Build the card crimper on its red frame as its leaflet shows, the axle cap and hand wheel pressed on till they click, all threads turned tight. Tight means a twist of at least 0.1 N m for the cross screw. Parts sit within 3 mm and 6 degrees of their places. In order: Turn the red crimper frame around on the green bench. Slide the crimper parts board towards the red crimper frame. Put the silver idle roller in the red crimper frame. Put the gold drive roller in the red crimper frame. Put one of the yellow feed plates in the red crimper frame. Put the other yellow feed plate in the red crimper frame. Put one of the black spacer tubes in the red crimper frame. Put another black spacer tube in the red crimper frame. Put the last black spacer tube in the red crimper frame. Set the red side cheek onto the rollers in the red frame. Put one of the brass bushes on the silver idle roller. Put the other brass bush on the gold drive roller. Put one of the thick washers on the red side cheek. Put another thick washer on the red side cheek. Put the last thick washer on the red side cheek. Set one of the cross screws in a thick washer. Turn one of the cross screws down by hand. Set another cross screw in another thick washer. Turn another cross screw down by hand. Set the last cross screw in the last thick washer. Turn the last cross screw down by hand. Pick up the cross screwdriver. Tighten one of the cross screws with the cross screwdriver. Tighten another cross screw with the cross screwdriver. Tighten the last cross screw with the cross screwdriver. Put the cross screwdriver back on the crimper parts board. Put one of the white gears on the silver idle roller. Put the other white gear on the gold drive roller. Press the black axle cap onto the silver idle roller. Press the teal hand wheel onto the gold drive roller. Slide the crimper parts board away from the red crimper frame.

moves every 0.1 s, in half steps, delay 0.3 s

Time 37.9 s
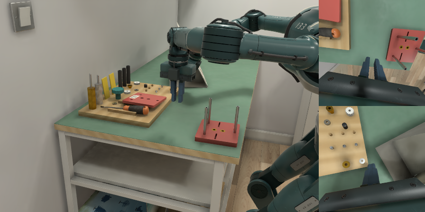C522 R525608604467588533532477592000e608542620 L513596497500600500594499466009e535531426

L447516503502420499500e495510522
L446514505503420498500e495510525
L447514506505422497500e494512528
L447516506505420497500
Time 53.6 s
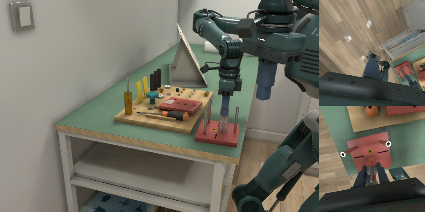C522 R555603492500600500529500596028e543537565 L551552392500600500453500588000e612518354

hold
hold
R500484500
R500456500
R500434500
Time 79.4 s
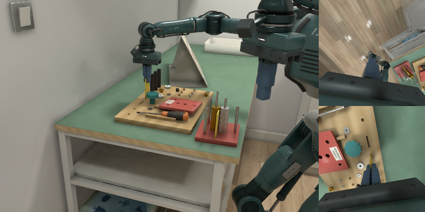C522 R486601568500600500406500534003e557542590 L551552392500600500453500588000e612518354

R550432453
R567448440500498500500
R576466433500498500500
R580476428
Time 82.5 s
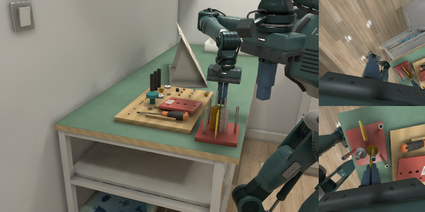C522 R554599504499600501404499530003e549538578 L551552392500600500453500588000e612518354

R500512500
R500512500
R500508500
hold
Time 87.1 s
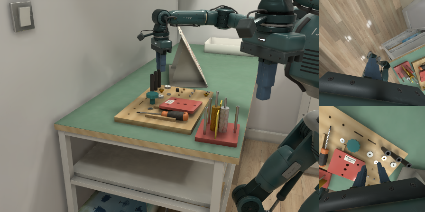C522 R499588573501600499464501593031e569537600 L551552392500600500453500588000e612518354

R491514507
R498506498
R500502498500500500500
hold
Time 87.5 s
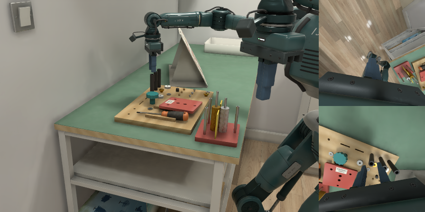C522 R491593582500600499476501597031e565538597 L551552393500600500453500588000e612518354

hold
R500526498
R500548498
R500542498
R500520498
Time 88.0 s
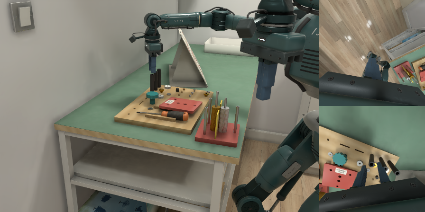C522 R491593582500600499476501597031e565539597 L551552392500600500453500588000e612518354

hold
hold
R500500500500500500479
hold
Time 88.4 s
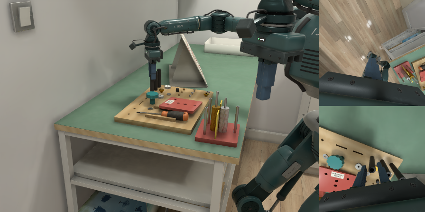C522 R491601582500600499476501597031e564541597 L551552392500600500453500588000e612518354

hold
hold
hold
hold
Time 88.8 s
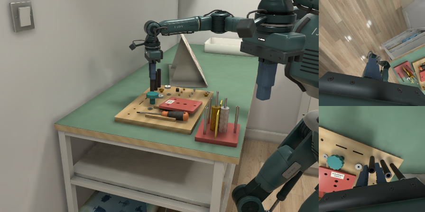C522 R491601582500600499476501597018e564541597 L551552392500600500453500588000e612518354

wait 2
R498462500
R502426498
R520424476
R540446452
R556464433
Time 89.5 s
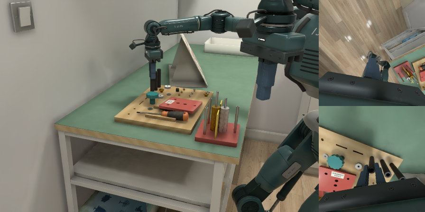C522 R491598582500600499476501597018e564540597 L551552393500600500453500588000e612518354

R565474420500502500500
R568478415
R570480415e511490507
R568480415e504486502
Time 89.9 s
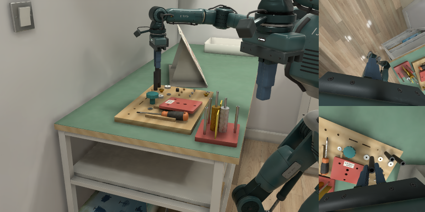C522 R498585572500600499476500597018e568537599 L551552392500600500453500588000e612518354

R570480413
R570480411
R568480413
R568480413
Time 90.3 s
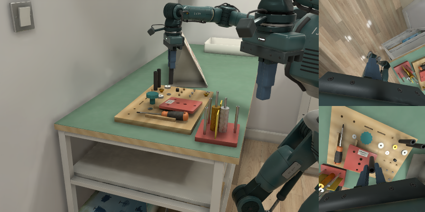C522 R513581554499600500476500597018e571535601 L551552392500600500453500588000e612518354

R570480413
R568480415500502498500e467474469
R568480415
R568480413
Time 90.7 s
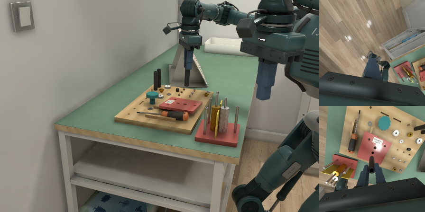C522 R528576535499600500476500597018e567533598 L551552392500600500453500588000e612518354

R568480413
R568480415
R568480415e459460423
R568484413e462458413
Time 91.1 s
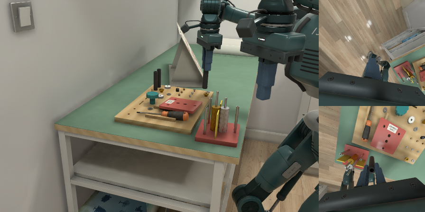C522 R543572517500600500477500597018e559527589 L551552392500600500453500588000e612518354

R567494417e468462411
R549526439e473488430
R529552463
R512546483498502498500
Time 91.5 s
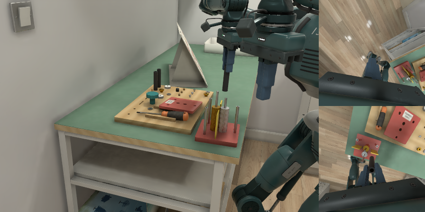C522 R558568498500600500477500597017e549519572 L551552392500600500453500588000e612518354

R503522494
R500508500
R500502500
hold
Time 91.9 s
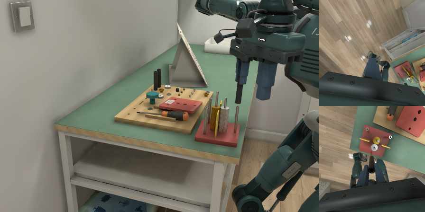C522 R565575489500600500478500598017e545519561 L551552392500600500453500588000e612518354

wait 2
R500502498
R498506498
R500508500
R500508500
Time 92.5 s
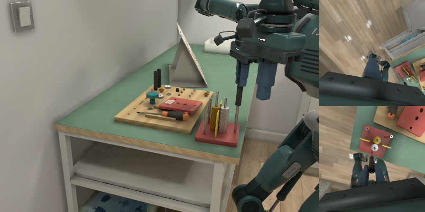C522 R565576489500600500478501598017e545519561 L551552392500600500453500588000e612518354

R500508500
R500508500
R500508500
R500506500
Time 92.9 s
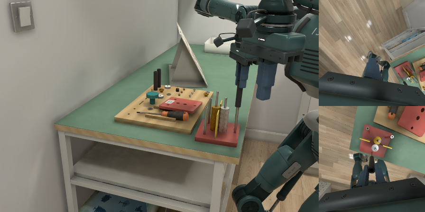C522 R565578488500600499478501598017e544520561 L551552392500600500453500588000e612518354

hold
hold
hold
R500528500
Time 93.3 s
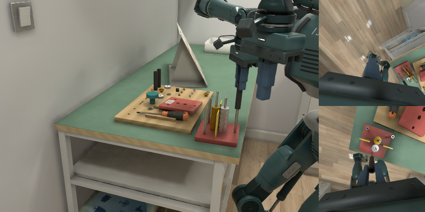C522 R565579488500600500478500598017e544521560 L551552392500600500453500588000e612518354

R500554500
R502566500
R502564500
R500562500
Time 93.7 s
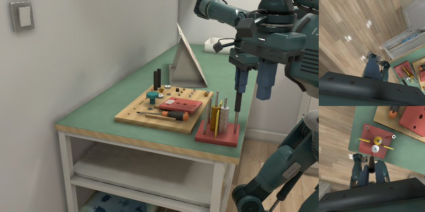C522 R565583488500600500478500598017e543522560 L551552392500600500453500588000e612518354

R500556500
R500540500
R500522500498500500514
R500510500
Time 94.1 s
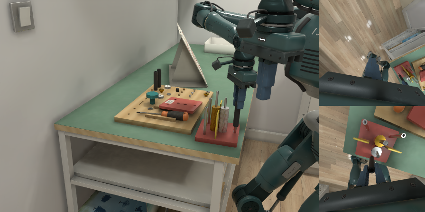C522 R565597488500600500478500598017e541530559 L551552392500600500453500588000e612518354

hold
R500500500
R500494500
R500470500
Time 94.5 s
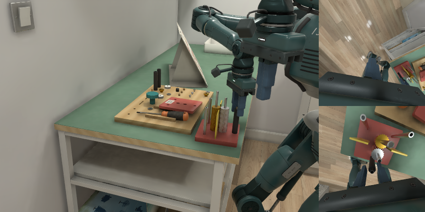C522 R565602488500600499478501598032e541534559 L551552392500600500453500588000e612518354

R498442502
R495426509e514452517
R486430519
R468454547
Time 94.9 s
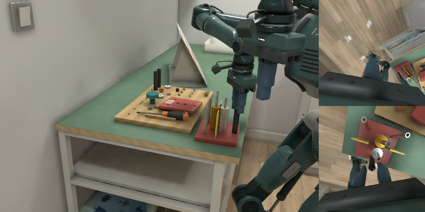C522 R565597488500600499478501598031e541532559 L551552392500600500453500588000e612518354

R449480573
R442496586
R442502588
R440504588502498502500
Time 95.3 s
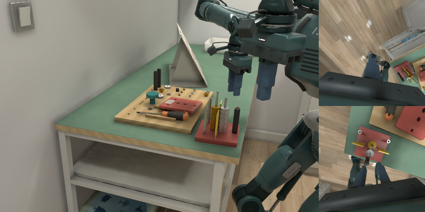C522 R560585496500600499478501598031e545525567 L551552392500600500453500588000e612518354

R440504586
R440504586
R440504588
R440506588
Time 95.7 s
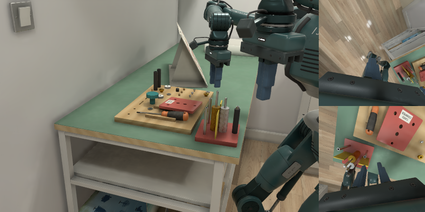C522 R547585515500600499477501597031e557530588 L551552392500600500453500588000e612518354

R440504586
R442504586e536504525
R440504588
R440504586500498500500
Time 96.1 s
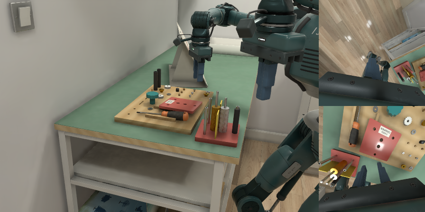C522 R534586534500600499477501597031e569534600 L551552392500600500453500588000e612518354

R440504586
R440504586
R440504586
R440504586
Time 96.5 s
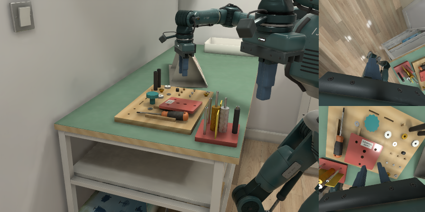C522 R521587553501600499476501597031e576536604 L551552392500600500453500588000e612518354

R440504586
R440504586
R440504584e476492484
R449516573
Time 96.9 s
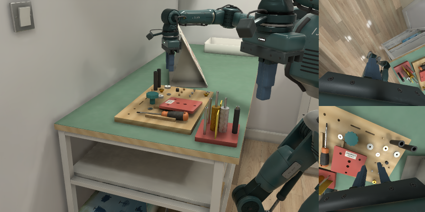C522 R509588573501600498477502597031e576537605 L551552392500600500453500588000e612518354

R459526556502498502500
R475524532
R489514509
R498506498
